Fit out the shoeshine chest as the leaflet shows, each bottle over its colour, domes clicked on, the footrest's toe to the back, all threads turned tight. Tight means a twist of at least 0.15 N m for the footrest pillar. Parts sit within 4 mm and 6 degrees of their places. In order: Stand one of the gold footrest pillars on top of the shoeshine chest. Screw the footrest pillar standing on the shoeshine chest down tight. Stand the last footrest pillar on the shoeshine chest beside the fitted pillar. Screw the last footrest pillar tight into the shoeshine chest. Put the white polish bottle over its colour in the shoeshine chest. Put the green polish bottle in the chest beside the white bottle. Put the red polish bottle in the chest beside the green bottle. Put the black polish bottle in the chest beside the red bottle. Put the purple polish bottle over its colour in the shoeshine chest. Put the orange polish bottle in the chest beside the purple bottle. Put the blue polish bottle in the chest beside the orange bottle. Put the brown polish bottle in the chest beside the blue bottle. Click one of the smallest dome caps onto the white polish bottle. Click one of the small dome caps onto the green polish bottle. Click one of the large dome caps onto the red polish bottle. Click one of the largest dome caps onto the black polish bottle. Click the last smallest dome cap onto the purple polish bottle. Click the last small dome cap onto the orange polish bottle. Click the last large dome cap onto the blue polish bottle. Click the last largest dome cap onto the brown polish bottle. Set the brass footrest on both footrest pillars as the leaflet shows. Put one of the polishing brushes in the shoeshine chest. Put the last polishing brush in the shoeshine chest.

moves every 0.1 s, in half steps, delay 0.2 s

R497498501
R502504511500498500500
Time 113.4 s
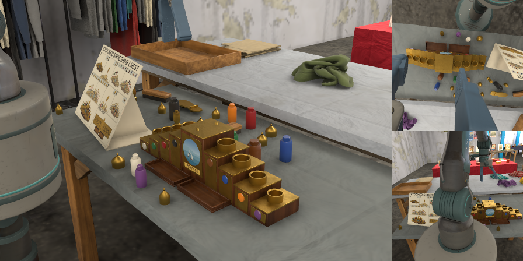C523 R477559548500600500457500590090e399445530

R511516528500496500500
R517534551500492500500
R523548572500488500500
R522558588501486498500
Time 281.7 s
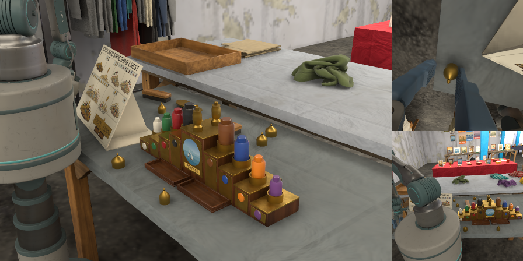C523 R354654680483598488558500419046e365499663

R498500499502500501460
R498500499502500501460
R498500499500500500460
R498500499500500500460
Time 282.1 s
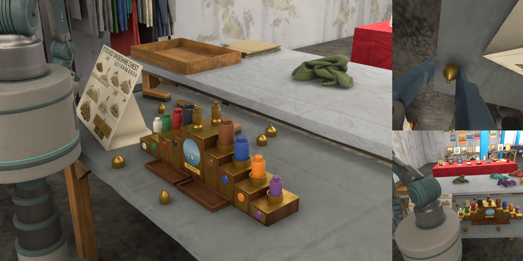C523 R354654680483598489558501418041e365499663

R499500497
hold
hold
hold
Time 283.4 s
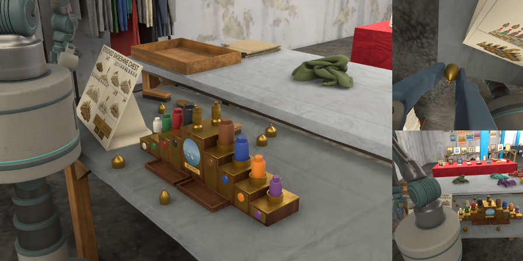C523 R363622672482598491548501413028e373470644

R581418433498526499500
R582426427497528498500
R585430426497528498500
R589436424497528498500
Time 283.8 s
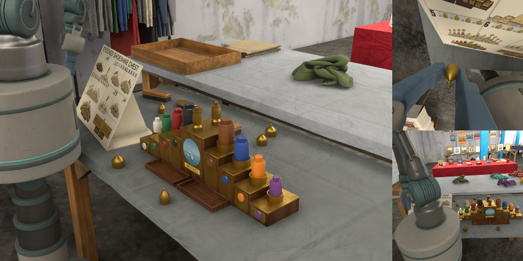C523 R380605658480598495532501405028e382455624

R592440423498528499500
R593446422498530499500
R594450420497530498500
R597454419497530498500
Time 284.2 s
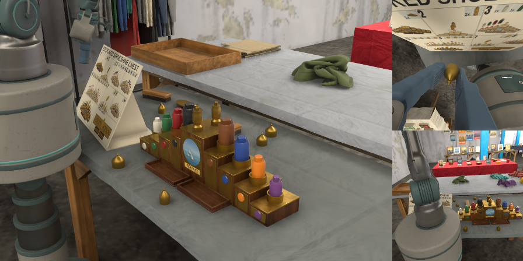C523 R398592643479598499511501401028e388447604

R598456418497532498500
R599460416497532498500
R599464416497532498500
R599470416496532500500
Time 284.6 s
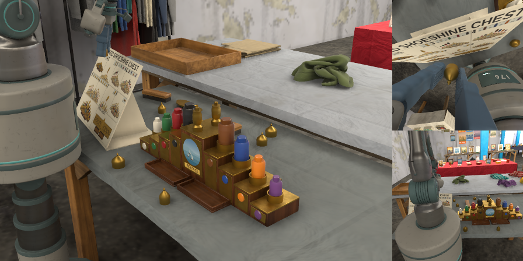C523 R418583626479598503488501401028e390443589

R602476415496532500500
R602484415497532498500
R602494415497532498500
R596514417498530499500
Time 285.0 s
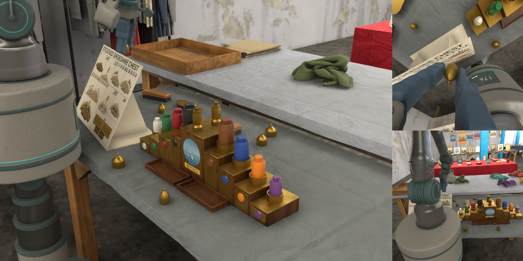C523 R439578609480598507465500406028e395443581

R590538422498528499500
R563576446497520498500
R536608470497512498500
R514626490
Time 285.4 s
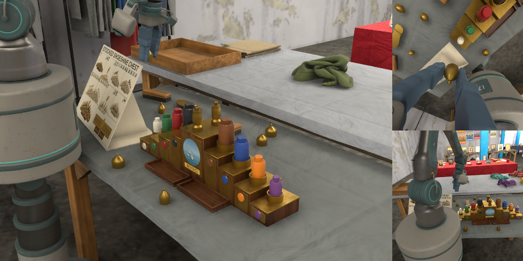C523 R456586594481598511448499415028e411449577

R502628497
R497616501
R497600501
R497576501
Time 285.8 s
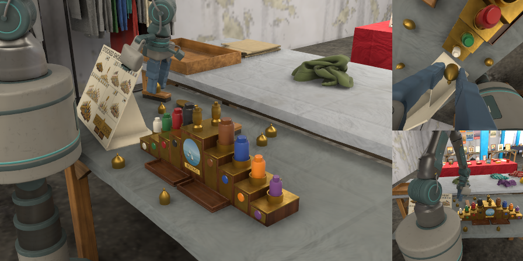C523 R458612592481598510446498416028e432463580

R497556501
R497528501
hold
hold
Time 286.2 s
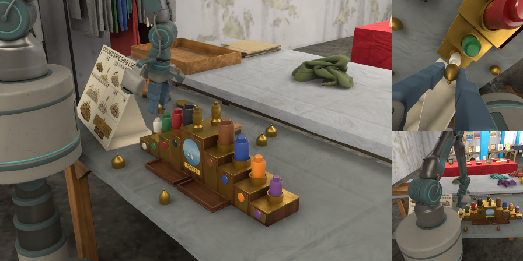C523 R458625592482598510446499416028e441472582

hold
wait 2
R496498502
hold
hold
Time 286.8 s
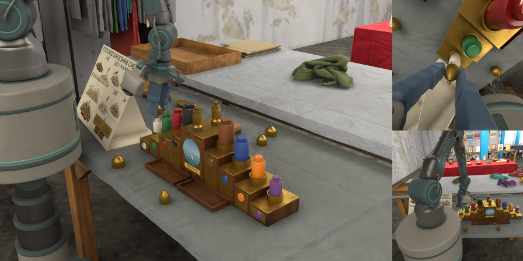C523 R458625592482598510446499416028e441472582

hold
R497504498
R495510497
R497518498
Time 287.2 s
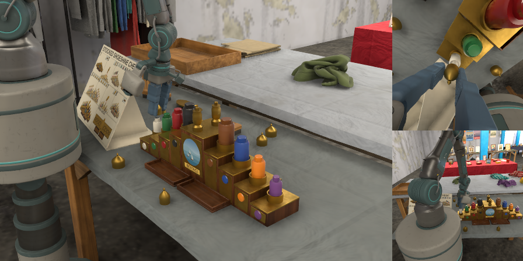C523 R458625592482598510446499416028e441472582

R497522498
R498524499
R497522501
R499518502501500498500
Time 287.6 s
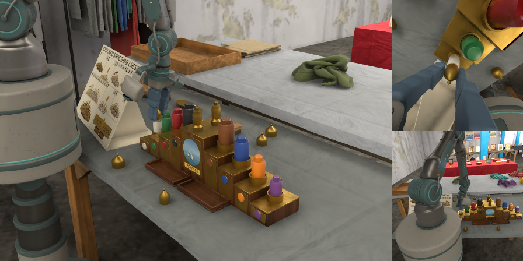C523 R458630592482598510446499416028e445476582

R497518501
R497520501
hold
hold
